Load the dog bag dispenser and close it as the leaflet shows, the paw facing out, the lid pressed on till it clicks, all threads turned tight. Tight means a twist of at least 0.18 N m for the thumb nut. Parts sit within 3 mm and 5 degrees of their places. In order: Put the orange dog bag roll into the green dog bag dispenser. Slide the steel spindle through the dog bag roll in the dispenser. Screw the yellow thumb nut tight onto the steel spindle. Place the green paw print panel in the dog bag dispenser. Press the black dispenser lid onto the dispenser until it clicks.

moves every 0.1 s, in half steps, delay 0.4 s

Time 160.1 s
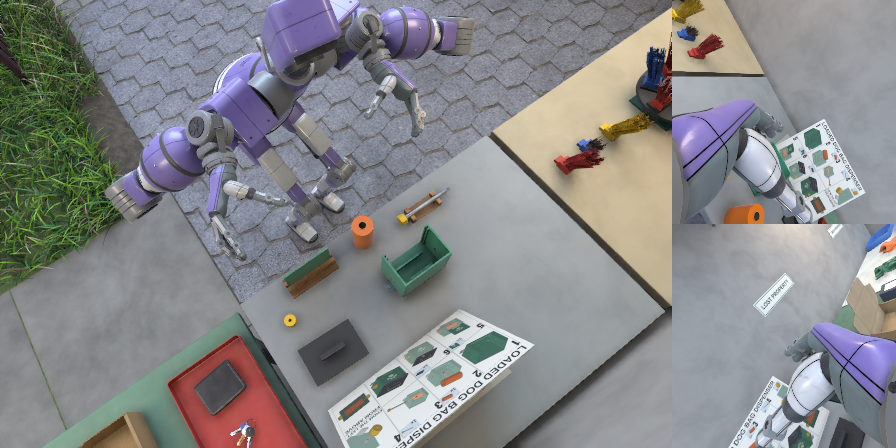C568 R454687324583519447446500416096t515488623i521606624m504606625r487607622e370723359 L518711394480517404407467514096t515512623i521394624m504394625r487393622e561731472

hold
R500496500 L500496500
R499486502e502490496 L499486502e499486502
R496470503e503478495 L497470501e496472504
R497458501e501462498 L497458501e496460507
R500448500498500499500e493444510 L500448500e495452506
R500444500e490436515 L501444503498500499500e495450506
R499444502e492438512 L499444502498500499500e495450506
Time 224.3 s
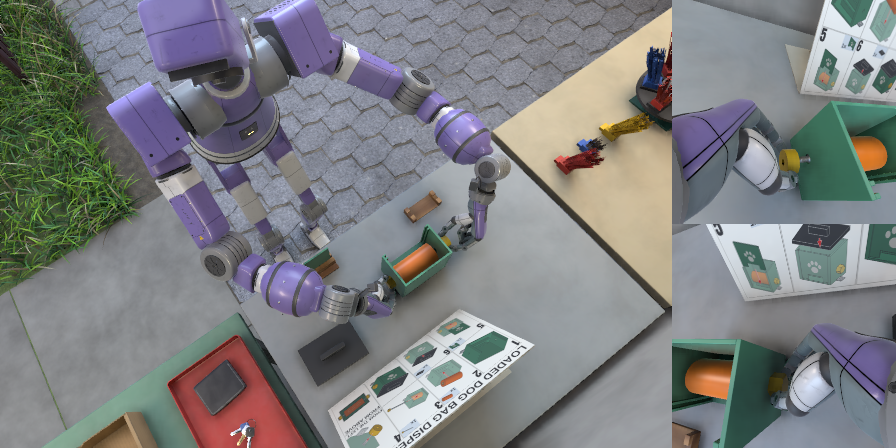C568 R515786322532555577545563437010t515530624i515565625m506545563r490543556e419749330 L555786351425562477446463575015t514474624i515432625m507455563r490457556e532743439

L497500497
hold
L498496500
L498496500
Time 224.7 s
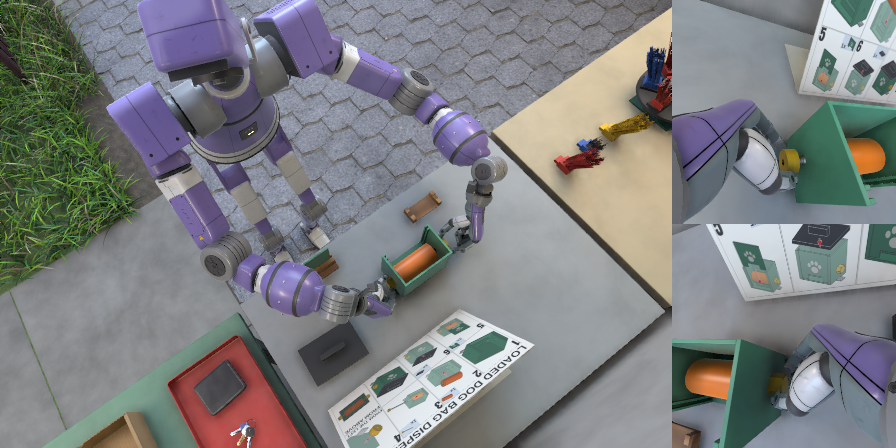C568 R515786322532555577545563437010t515530624i515565625m506545563r490543556e419749330 L554787349425562476445462575015t514474624i515432625m507455563r490457556e531744439

L500496500
hold
L500500500
L500502500
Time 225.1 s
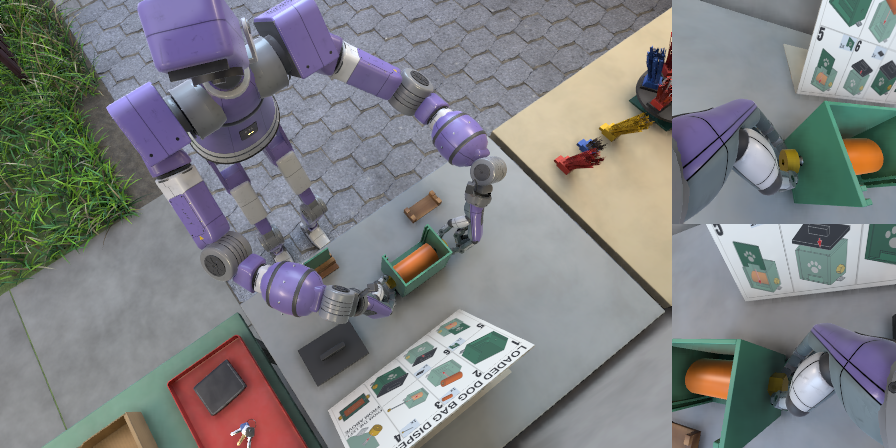C568 R515786322532555577545563437010t515530624i515565625m506545563r490543556e419749330 L553786349425562476445462575015t514474624i515432625m507455563r490457556e531744439

hold
L498502498
L495500497
L495500497
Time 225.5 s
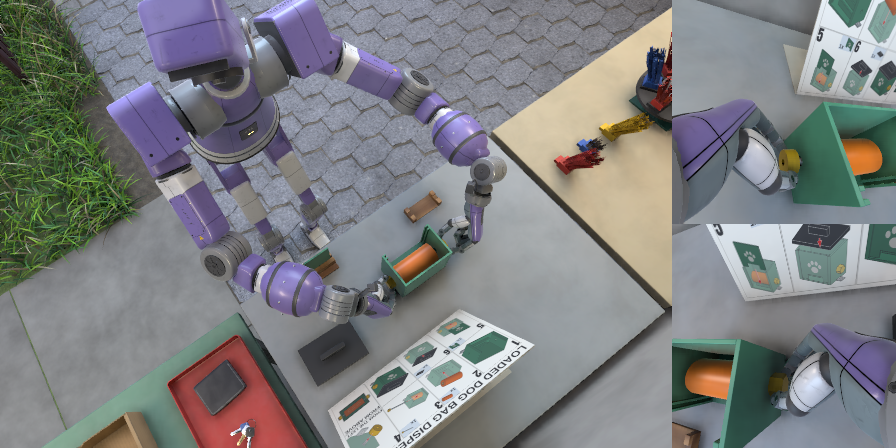C568 R515786322532555577545563437010t514530624i515565625m506545563r490543556e419749330 L553786349425562476445462575015t514474624i515432625m507455563r490457556e531744439

hold
hold
hold
hold
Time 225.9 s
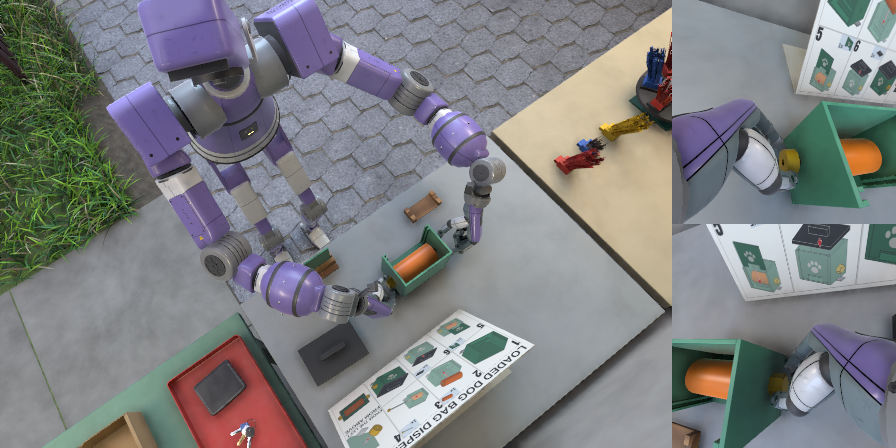C568 R515786322532555577545563437010t514530624i515565625m506545563r490543556e419749330 L552786348425562476445462575015t514474624i515432625m507455563r490457556e531744439

R503500503e501494496 L500498500491500494500
R507500506 L498498500482500488500
L498500502475500484500
L495500503470500481500
L495500503468500478500
L495500503468500478500
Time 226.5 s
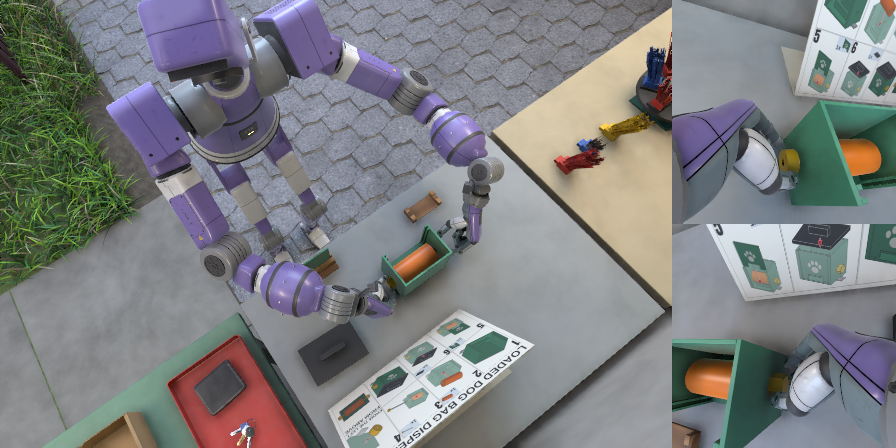C568 R516786322531555577545563437010t514530624i515565625m506545563r490543556e419748330 L552786348427563474444467576015t514474624i515433625m507455563r490457556e531745440

L495500503466500478500
L496502501466500478500
L497502503468500478500
L497502503470500481500
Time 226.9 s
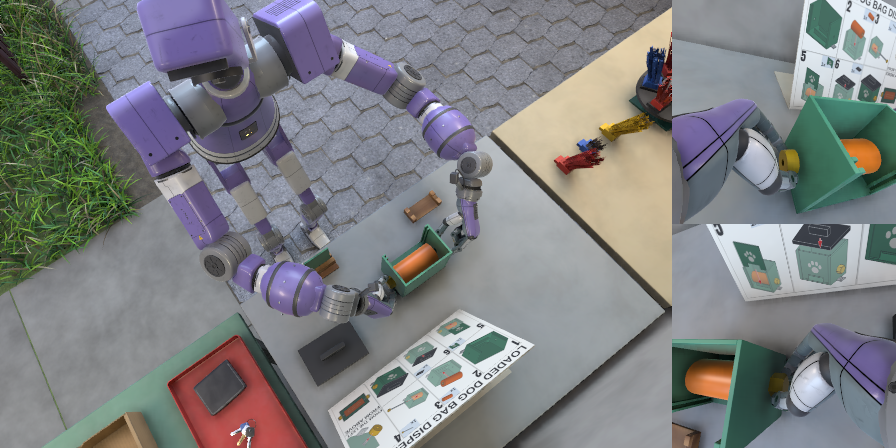C568 R516786322532555577545563436010t514530624i515565625m506545563r490543556e419748330 L552786348436566461441491580015t514474624i515433625m507455563r490457556e528749448

L498502502480500487500
L500502500
hold
Lt503483496i503515496
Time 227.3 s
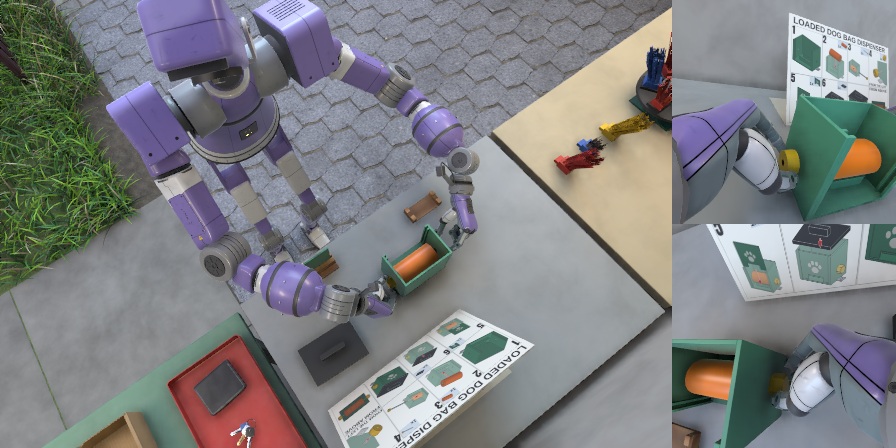C568 R516786322532555577545563436010t514530624i515565625m506545563r490543556e419748330 L552786349447565446442519579015t514474624i515433625m507455563r490457556e521755453

Rt507538482 Lt502487497i502512497
Lt501496499i501504499
Lt500501500i499500500
Lt500501500i500499500
Lt500502500i500498500
Lt500501500
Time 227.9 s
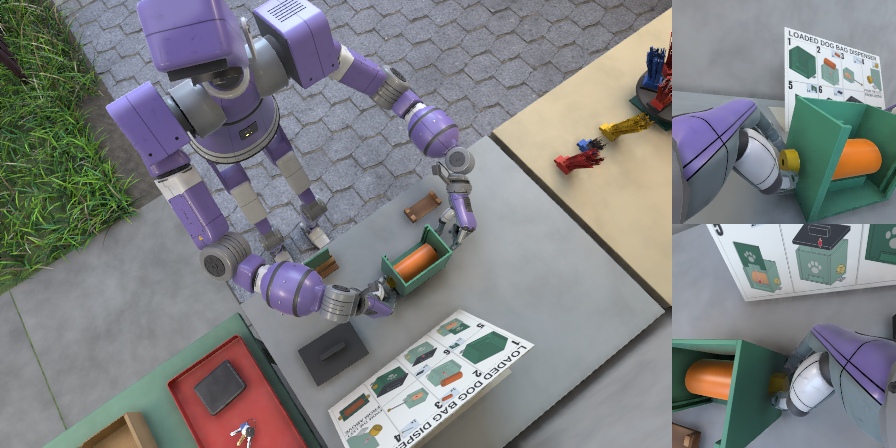C568 R516786322532555577545563436010t514530624i515565625m506545563r490543556e419748330 L552786349450564442443526578015t515474624i515433625m507455563r490457556e518758454

L500500502
L494502507504500501500
L489502514508500502500m500500501
L485490521m500501503r500501503
L487476520
